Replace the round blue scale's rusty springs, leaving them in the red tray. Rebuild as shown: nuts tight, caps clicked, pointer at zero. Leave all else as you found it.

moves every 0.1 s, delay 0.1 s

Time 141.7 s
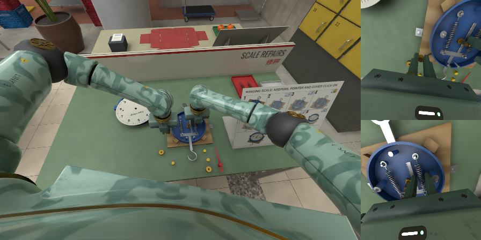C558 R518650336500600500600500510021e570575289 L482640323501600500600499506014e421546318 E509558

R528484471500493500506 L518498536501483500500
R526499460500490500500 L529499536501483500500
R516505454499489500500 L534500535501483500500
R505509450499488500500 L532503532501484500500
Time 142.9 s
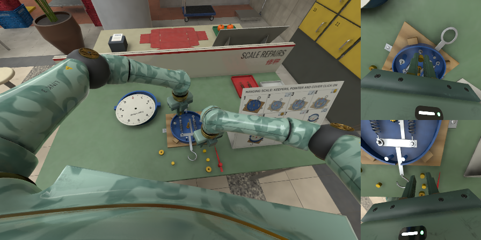C558 R527646306500600500594500534027e593576279 L499642349500600500588500547014e443553319 E509558

L500499500
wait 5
R500500499
hold
hold
hold
R503508493500499500500 L499506499
R505517487 L499511498
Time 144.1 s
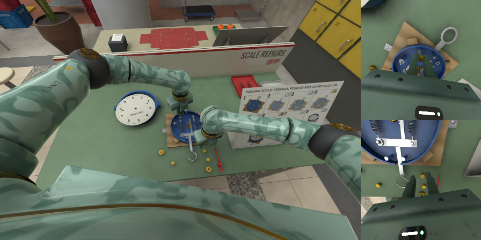C558 R527646306500600500594500534027e593576279 L499642349500600500588500547014e443553319 E509558

R505521488 L499511498
R503520493 L499508500
R501518497 L500507500
R500514498 L500506500
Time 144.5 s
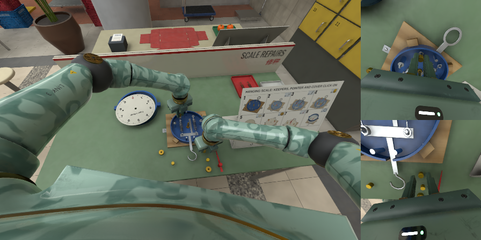C558 R528654302500600500594500535027e594580276 L499647349500600500588500547014e444556319 E509558

R500507499501500500500 L500506500
L500506499
L500504499
hold
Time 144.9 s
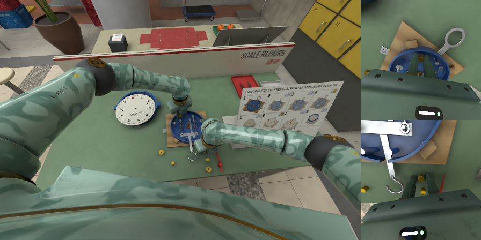C558 R528657301500600500594500535027e593582275 L499649349500600500588500547014e445558318 E509558

R501500500500500500473
hold
hold
hold
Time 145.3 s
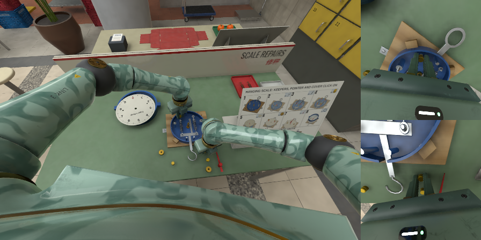C558 R529658301500600500594500535014e593582274 L499650349500600500588500547014e445558318 E509558

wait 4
R499484500 L500505500
R500470502 L500510500
R502467513500503500500 L500510499
R505471527499507500500 L500509499
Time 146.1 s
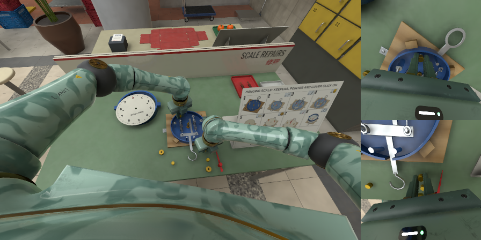C558 R529651302500600501594500535014e595580276 L499650350500600500588500547014e446559318 E509558

R508478542499511500500 L500506499
R510485551500513500500 L500503499
R511488554500513500500 L500500499
R511489550501512500500 L500497499
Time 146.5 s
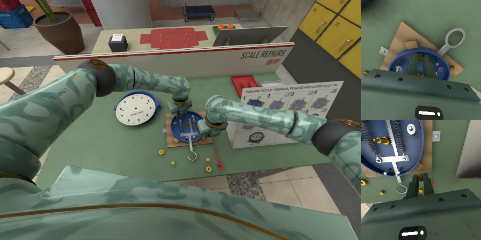C558 R532642317500600500598500521014e593573282 L499650349500600500588500547014e445558318 E509558

R507493532501508500500
R502497511
R500499500
hold
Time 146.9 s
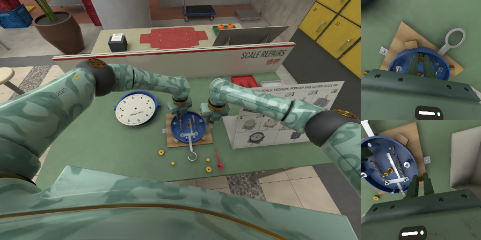C558 R535639331500600500600500510014e589570285 L499650349500600500588500547014e445558317 E509558

hold
L500498499
L500499499
hold
L500499499500500500510
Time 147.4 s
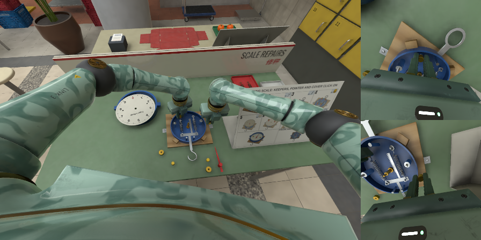C558 R535639331500600500600500510014e589570285 L499650349500600500588500547014e445558318 E509558

L500499499500500500507
hold
hold
hold
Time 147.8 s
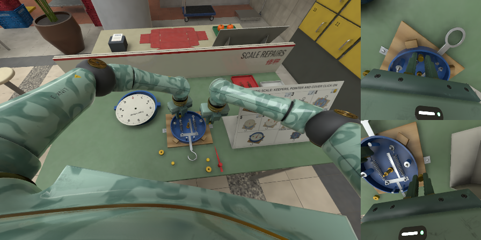C558 R535639331500600500600500510014e589570285 L499650349500600501588500547021e445558318 E509558

hold
L499497499
L498482496500502500500e492484505
R498499502500502500500 L495468491500505500500e484473508
R487499513500509500500 L487474476500513500500e472475505
